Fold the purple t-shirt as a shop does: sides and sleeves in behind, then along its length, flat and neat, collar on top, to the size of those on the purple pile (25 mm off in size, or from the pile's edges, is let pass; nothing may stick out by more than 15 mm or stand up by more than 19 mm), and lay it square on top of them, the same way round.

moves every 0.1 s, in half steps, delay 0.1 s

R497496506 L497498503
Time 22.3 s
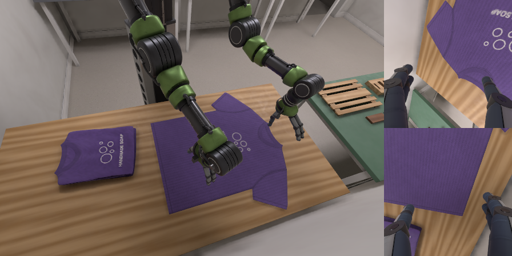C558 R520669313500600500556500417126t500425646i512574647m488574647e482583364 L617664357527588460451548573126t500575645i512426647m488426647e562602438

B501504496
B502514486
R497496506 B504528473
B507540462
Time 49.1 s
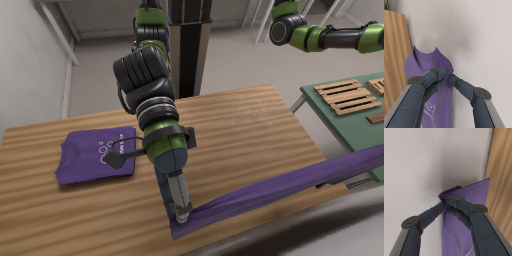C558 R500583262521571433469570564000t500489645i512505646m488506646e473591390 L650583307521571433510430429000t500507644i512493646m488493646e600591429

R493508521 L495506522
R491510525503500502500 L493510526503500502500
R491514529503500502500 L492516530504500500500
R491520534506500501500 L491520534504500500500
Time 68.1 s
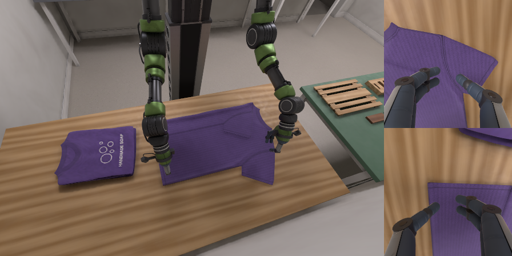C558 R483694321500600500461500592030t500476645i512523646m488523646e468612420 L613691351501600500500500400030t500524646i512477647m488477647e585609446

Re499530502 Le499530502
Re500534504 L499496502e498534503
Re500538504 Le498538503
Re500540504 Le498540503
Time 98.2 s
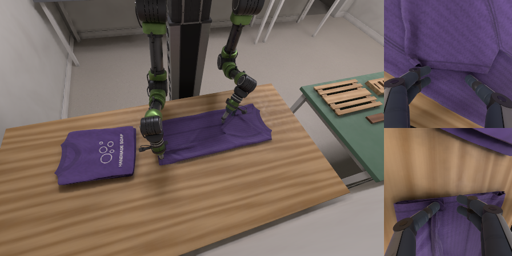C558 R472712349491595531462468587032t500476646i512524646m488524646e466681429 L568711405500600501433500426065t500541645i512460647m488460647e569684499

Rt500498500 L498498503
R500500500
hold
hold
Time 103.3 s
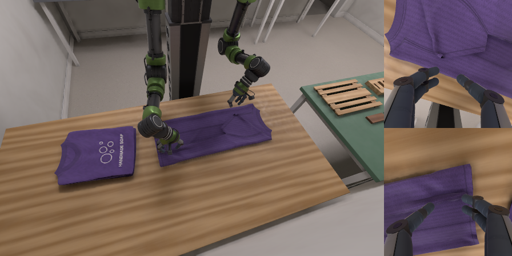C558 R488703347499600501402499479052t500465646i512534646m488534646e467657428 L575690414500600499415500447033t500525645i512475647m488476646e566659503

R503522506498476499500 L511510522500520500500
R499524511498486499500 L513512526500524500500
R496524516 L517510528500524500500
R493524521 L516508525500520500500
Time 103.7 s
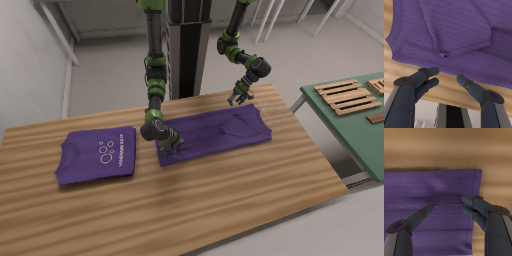C558 R489707348500600500407500463052t500465646i512534646m488534646e467657428 L577692417500600499410500457033t500525645i512475647m488476646e565659504

R494520524 L512506520500514500500
R494514524 L508506514500510500500
R493512521 L508504511501508498500
R494508515 L506502510501508498500
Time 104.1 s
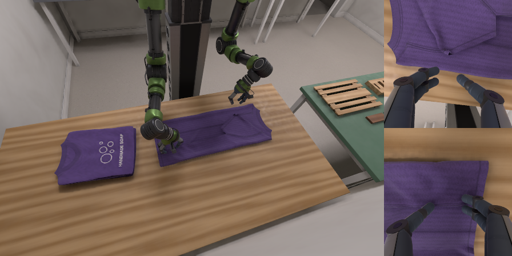C558 R488712352500600500407500462052t500465646i512534646m488534646e467658431 L579693421500600499406500467033t500525645i512475647m488476646e563658504

R497506510 L505500507500506500500
R499504506
hold
hold
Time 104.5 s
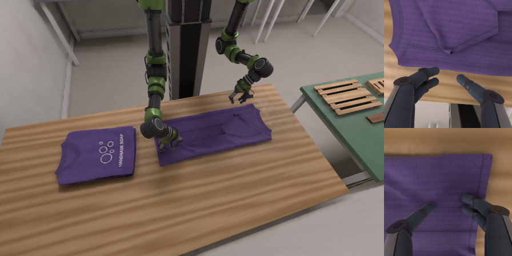C558 R487713354500600500407500462052t500465646i512534646m488534646e466658433 L580693422500600499404500471033t500525645i512475647m488476646e563658504

hold
R501486503t500505500i500495500m500495500 L499500502
R503472504 L499504502
R507456504t500505500 L499506502
R518446505t500505500i500495500m500495500 L499508502
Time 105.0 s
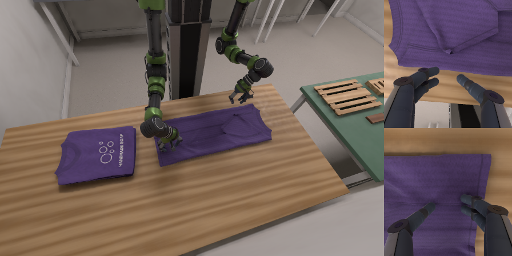C558 R487711354500600500407500462046t500468646i512531647m488531646e466658434 L580694422500600499404500471033t500525645i512475647m488476646e563658504

R540442506t500505500i500495500m500495500 L501508503
R564446508500502500500t500501500i500499500m500499500 L501508503
R584454510t500512496i500491498m500492498 L501506503
R593464510t500501500i500498500m500498500 L499504502
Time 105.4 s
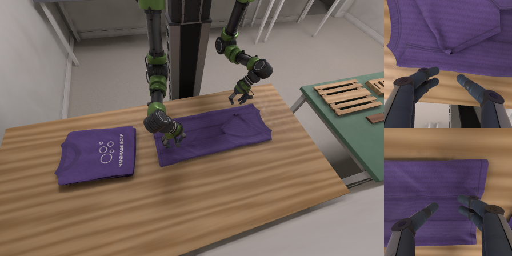C558 R495700355499600499407499463036t500473646i512527646m488526646e468658433 L580695422500600500404500471033t500525645i512475647m488476646e563658505

R597474510501502498500t500508498i500494499m500494499 L499504502
R599484511t500496502i500502501m500502501 L499504502
R599492511500504500500 L499504502
R601496512t500495501 L500504500
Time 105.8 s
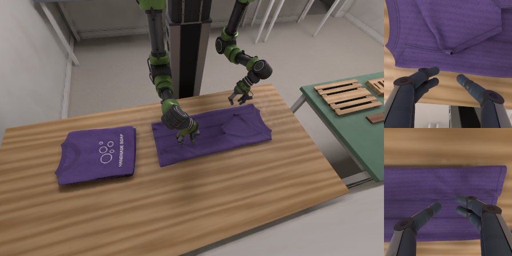C558 R511696356500600500407500464026t500479644i512522646m488522646e472657431 L580696422500600500404500471033t500525645i512475647m488476646e563658505

R601498512 L500504500
R599498511499502497500 L501504503
R599500511 L501504503
R599498511499504497500 L499506502
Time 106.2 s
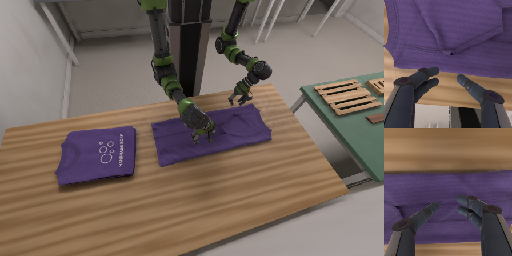C558 R532696358499600500406499466033t500474645i512524647m488524646e479656428 L580697422500600499404500471033t500525645i512475647m488476646e562658505

R600498514
R600498514 L499504502
R599498516498502499500 L499504502
R599498516 L499504502
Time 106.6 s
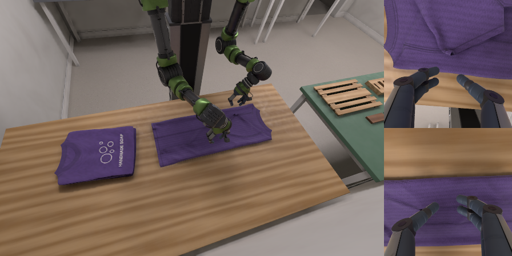C558 R548696360499600500406499467033t500474645i512524647m488524646e484654425 L580698422500600499404500471033t500525645i512475647m488476646e562658505

R598498518501504498500 L499504502
R596500517 L499504502
R597502519 L499504502
R597506519498502499500 L499504502
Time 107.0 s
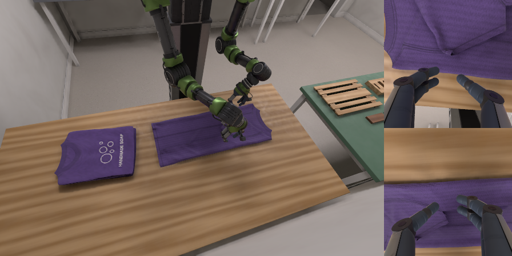C558 R566696363499600500405499469033t500474645i512524647m488524646e493650422 L580699422500600500404500471033t500525645i512475647m488476646e562658505

R596510521 L499504502
R593514522 L497504501
R581516522 L497504501
R569516520499502497500 L497504501
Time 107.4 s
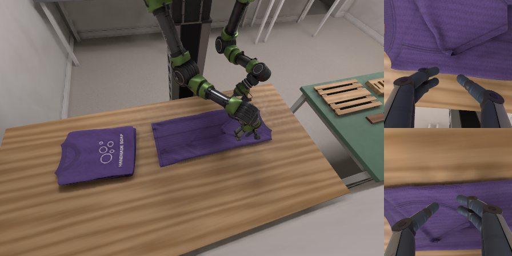C558 R586699367499600500405499470033t500474645i512524647m488524646e506643419 L580700422500600499404500471033t500525645i512475647m488476646e562658506

R551512515
R537508511
R521502507
hold
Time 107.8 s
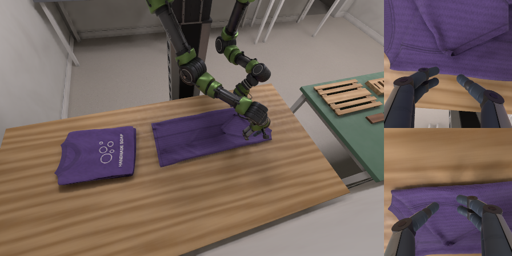C558 R595701369500600500404500471033t500474645i512524647m488524646e511640418 L580701422500600499404500471033t500525645i512475647m488476646e562658506

R499498502500500500500
hold
L499500502
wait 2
R496498500
hold
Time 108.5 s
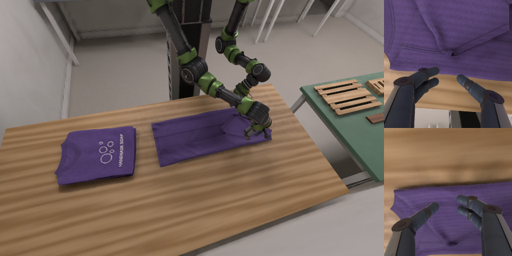C558 R596701369500600500404500471033t500474645i512524647m488524646e512640418 L580701422500600499404500471033t500525645i512475647m488476646e562658506

hold
hold
B500501500
B500508500
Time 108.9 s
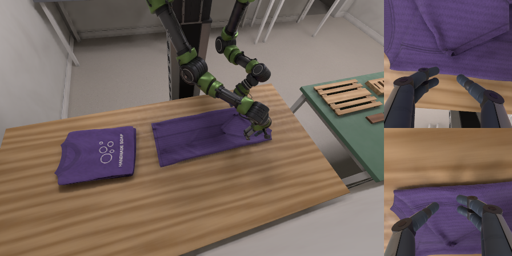C558 R596701369500600500404500471033t500474645i512524647m488524646e512640418 L580701422500600499404500471033t500525645i512475647m488476646e562658506

B500521500
B500535500
B500545500
B500550499
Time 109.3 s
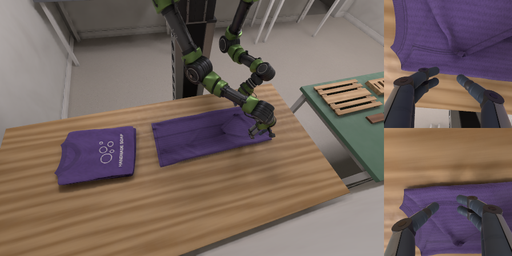C558 R605701372500600500404500471033t500474645i512524647m488524646e519640420 L589701425501600500404500471033t500525645i512475647m488476646e570658508

B500550499
B501544500
B501532500
B500517500
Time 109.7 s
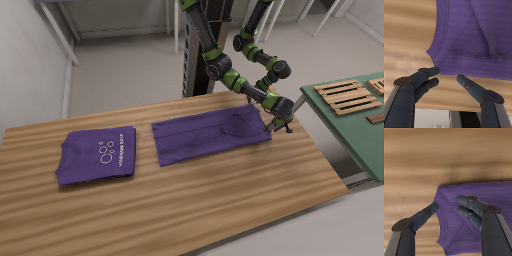C558 R629701379499600499404499471033t500474645i512524647m488524646e543640427 L613701432499600499404499471033t500525645i512475647m488476646e594658515

hold
hold
hold
hold
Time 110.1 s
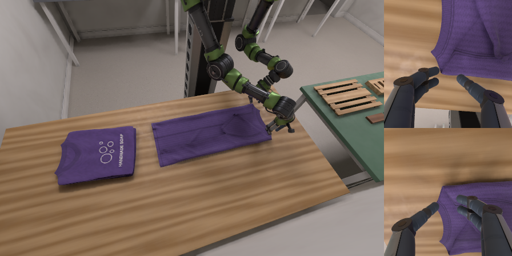C558 R627701379500600500404500471033t500474645i512524647m488524646e543640428 L611701432500600499404500471033t500525645i512475647m488476646e595658516

hold
L504500502
hold
hold
